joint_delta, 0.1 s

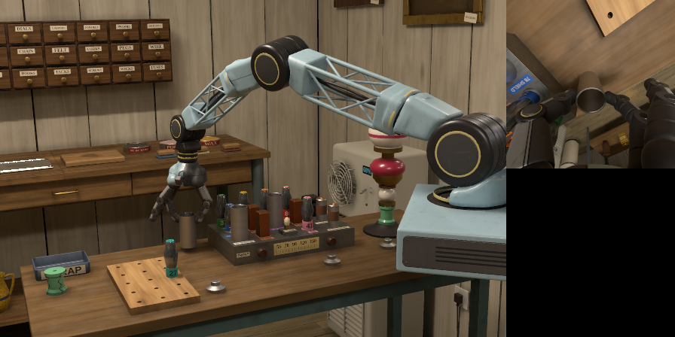R joints 20 66 -13 56 16 57 -39, 876 -385 111, 6 0 -100, 99 9 6, 43, tips 0 -34 175, 30 100 174, 0 32 177, -30 108 170. Torso joints 563. Base. Camera 44 1346 669, 33 -92 -21, -94 -33 -3

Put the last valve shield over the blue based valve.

R500496500499499505501484t500543480i500496502m500438462r500501500
